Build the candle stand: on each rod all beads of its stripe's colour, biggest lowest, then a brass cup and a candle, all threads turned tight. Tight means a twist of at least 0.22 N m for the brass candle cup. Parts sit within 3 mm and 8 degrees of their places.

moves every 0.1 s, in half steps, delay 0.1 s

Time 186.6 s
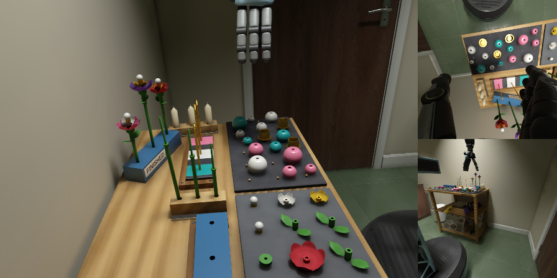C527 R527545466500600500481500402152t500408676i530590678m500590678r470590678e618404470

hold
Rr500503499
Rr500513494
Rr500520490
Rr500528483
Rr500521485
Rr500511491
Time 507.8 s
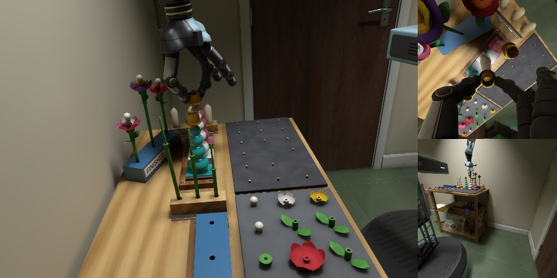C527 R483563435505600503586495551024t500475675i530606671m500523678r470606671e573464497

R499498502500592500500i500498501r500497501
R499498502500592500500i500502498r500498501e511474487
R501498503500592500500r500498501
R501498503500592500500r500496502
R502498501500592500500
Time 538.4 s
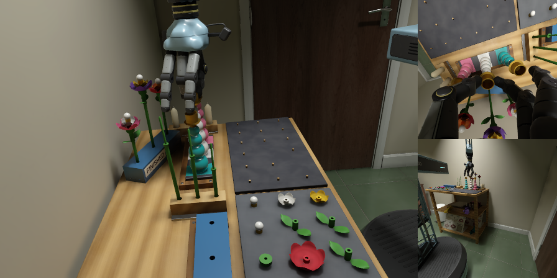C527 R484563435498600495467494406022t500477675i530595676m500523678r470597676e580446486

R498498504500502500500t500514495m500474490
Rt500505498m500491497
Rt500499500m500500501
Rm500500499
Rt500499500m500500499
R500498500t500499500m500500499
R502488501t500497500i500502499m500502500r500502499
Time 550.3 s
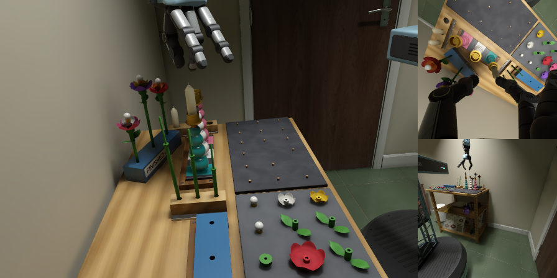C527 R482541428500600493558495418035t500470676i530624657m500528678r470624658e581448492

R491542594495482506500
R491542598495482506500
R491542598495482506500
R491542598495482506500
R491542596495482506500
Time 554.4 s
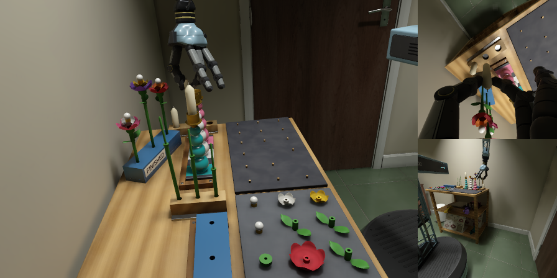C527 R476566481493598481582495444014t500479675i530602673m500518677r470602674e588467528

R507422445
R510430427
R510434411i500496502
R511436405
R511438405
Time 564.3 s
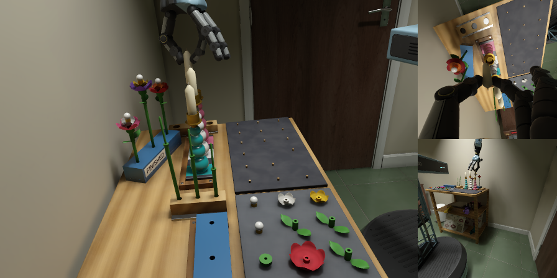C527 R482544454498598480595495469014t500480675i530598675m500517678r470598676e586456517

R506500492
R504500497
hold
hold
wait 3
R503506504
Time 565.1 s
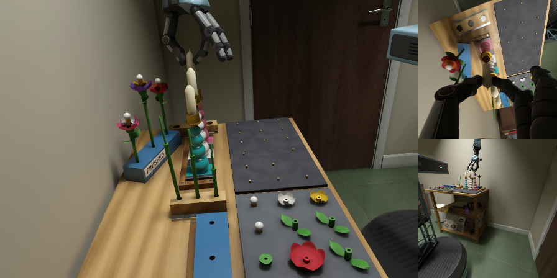C527 R483544453499598480595495469014t500480675i530598675m500517678r470598676e587456517

R505512509
R505520512
R505526512
R505528507
R503528504
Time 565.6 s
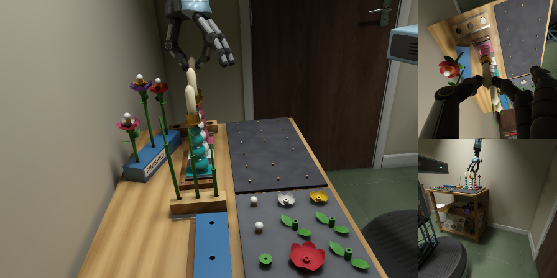C527 R484550455499598480595495469014t500480675i530598675m500517678r470598676e587458519

R500526500
R500524500
R502516501
R502508501
hold
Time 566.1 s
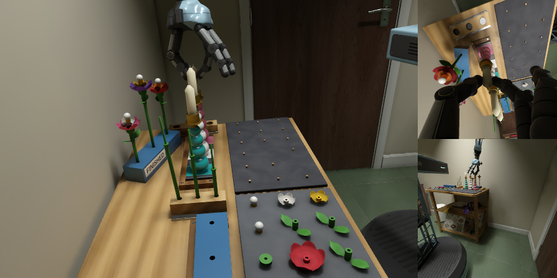C527 R484555455499598480595495469014t500480675i530598675m500517678r470598676e586460520

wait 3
Rt500507498m500488496
Rt500501500m500499500
Rt500499500m500501500
hold
Rt500499499m500500499
Rt500499500m500500499
Rt500495500i500502499m500505500r500502499
Rt500490500i500514492m500510500r500514492
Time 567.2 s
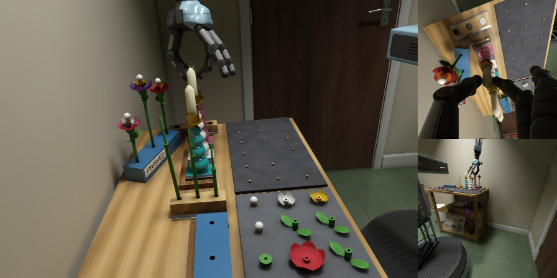C527 R484555455499598480595495469020t500477675i530598675m500521677r470598676e586460519

Rt500487500i500516490m500513500r500520487
Rt500488500i500515490m500512500r500519487
Rt500493500i500513490r500513490
Ri500511491r500509493
Ri500508493
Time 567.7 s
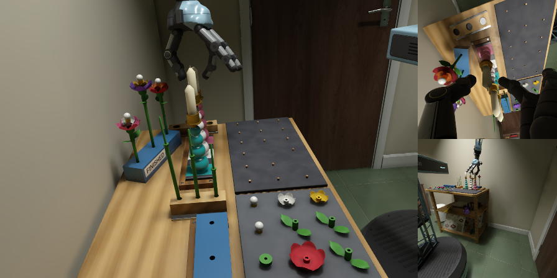C527 R484555455499598480595495469048t500463676i530620661m500535678r470621660e586460519

Rt500499500i500505496r500503497
hold
R500500500500502500500r500501499
R500494500
R500486500500500500500r500503497
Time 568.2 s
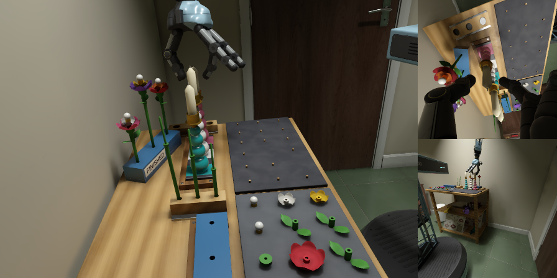C527 R484555455499598480595495468049t500462676i530625657m500536678r470622660e586460519

R503470499r500504497
R504454500
R512442499r500503497
R524436501r500501499
R544438502
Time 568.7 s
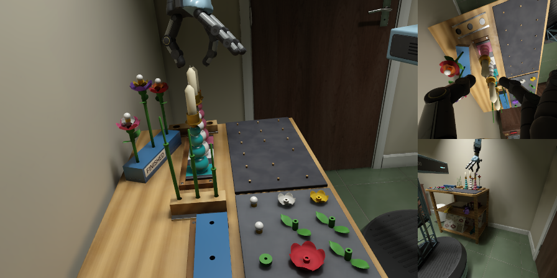C527 R486543455498598480595495468049t500462676i530625657m500536678r470625657e590454519

R564442501
R582450501
R592458499
R589464500
R580470500
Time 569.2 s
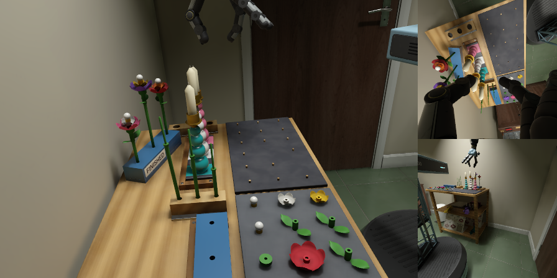C527 R506531455498598480595496468049t500462676i530625657m500536678r470625657e607439525

R562476502
R540484500
R522492500
R509498500
hold
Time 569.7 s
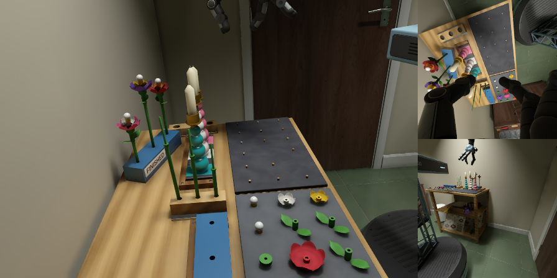C527 R516527455498598480595495468049t500462676i530625657m500536678r470625657e615433527

hold
hold
hold
hold
hold
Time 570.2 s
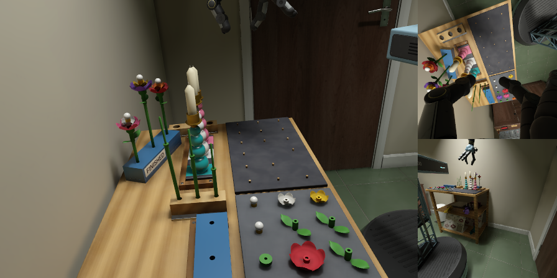C527 R516527455499598480595495469049t500462676i530625657m500536678r470625657e615433527

hold
hold
hold
hold
hold
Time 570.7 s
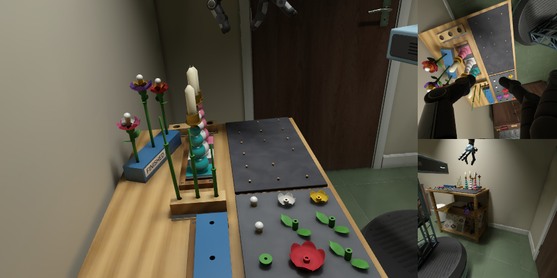C527 R516527455499598480595495469049t500462676i530625657m500536678r470625657e615433527

done
